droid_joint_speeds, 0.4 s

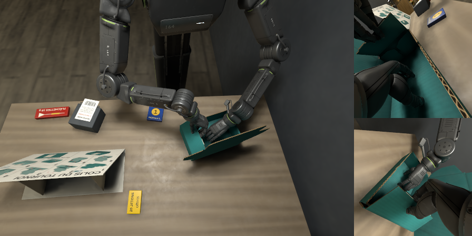R joints 29 24 -55 108 36 -72 -34, 439 -15 130, 32 -20 -93, 8 98 -19, 3, tips 9 26 105, 17 39 105, 4 42 104, -10 46 104, -22 50 94. L joints 33 38 -69 88 71 -40 -41, 426 94 15, 1 0 -100, -27 96 -1, 56, tips 11 -8 105, 17 -71 106, 3 -80 105, -11 -80 103, -23 -81 89. Torso joints 851. Base. Camera 675 -186 829, -41 13 -90, 23 97 4

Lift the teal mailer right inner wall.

[-0.06, 0.18, 0.12, 0.09, 0.21, 0.15, -0.10, 0.99, 0.003, -0.005, -0.001, 0.000, 0.002, 0.000, 0.000, 0.005, 0.000, 0.000, 0.005, 0.000, -0.003, 0.004, 0.000, 0.00, 0.00, 0.00, 0.00, 0.00, 0.00, 0.00, 0.15, 0.000, 0.000, 0.000, 0.000, 0.000, 0.000, 0.000, 0.000, 0.000, 0.000, 0.000, 0.000, 0.000, 0.000, 0.000, 0.000, 0.000, 0.000, 0.000]
